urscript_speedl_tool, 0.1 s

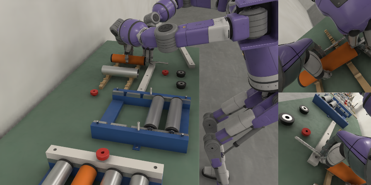R 61 498 1186, -4 100 1, -16 0 -99, 5, tips 16 38 124, 24 59 125, 7 58 124, -10 43 55. L -54 499 1213, -1 100 0, -24 0 -97, 42, tips 15 -18 125, 22 -74 125, 3 -74 125, -13 -74 121. Base. Camera 1345, 0 51 86, 100 -1 0

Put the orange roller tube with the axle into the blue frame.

speedl(in_tool([0.000, 0.000, 0.000, 0.00, 0.00, 0.00]), a=5) # right
rq_move(237) # right
set_thumb([0.000, -0.022, 0.006]) # right
set_index([0.000, 0.013, 0.006]) # right
set_middle([0.001, 0.015, 0.005]) # right
set_ring([0.000, 0.000, 0.000]) # right
speedl(in_tool([0.000, 0.000, 0.000, 0.00, 0.00, 0.00]), a=5) # left
rq_move(185) # left
set_thumb([0.000, 0.000, 0.000]) # left
set_index([0.000, 0.000, 0.000]) # left
set_middle([0.000, 0.000, 0.000]) # left
set_ring([0.000, 0.000, 0.000]) # left
set_base([0.000, 0.000, 0.00])
